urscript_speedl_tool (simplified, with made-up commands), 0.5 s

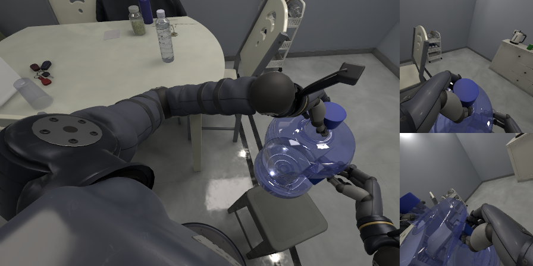R 347 456 195, -49 33 81, 86 1 52, 17, tips 8 32 123, 18 64 125, 4 65 126, -12 67 121, -28 61 109. L 300 345 261, 66 69 -30, -40 -3 -92, 44, tips 8 -23 123, 19 -80 125, 2 -84 125, -13 -83 121, -28 -77 109. Camera 1314, 0 83 56, 100 0 0

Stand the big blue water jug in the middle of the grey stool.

right: speedl(in_tool([-0.201, 0.010, -0.096, -0.20, 0.00, 0.06]), a=5)
right: rq_move(248)
right: set_thumb([0.000, 0.000, 0.000])
right: set_index([0.000, 0.000, 0.000])
right: set_middle([0.000, 0.000, 0.000])
right: set_ring([0.000, 0.000, 0.000])
right: set_little([0.000, 0.000, 0.000])
left: speedl(in_tool([-0.026, 0.063, 0.215, -0.15, -0.01, 0.14]), a=5)
left: rq_move(178)
left: set_thumb([0.000, 0.000, 0.000])
left: set_index([0.000, 0.000, 0.000])
left: set_middle([0.000, 0.000, 0.000])
left: set_ring([0.000, 0.000, 0.000])
left: set_little([0.000, 0.000, 0.000])
